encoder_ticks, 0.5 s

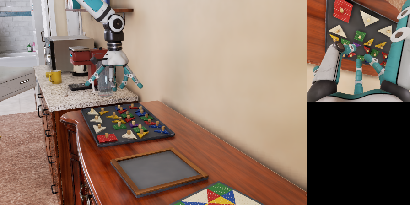R joints -42 27 107 0 47 -46, 445 345 187, 0 0 -100, 3 100 0, 31, tips 0 -24 147, 113 -37 129, 14 19 146, -14 19 146, -113 -37 129. Torso joints 883. Camera 875 -911 499, -21 94 -28, 98 21 -1
1571,2350,3262,2045,2579,1520,31,0,-24,147,113,-37,129,14,19,146,-14,19,146,-113,-37,129,883

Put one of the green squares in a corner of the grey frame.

1562,2389,3274,2045,2529,1536,31,0,-23,147,113,-37,129,14,19,146,-14,19,146,-113,-37,129,883
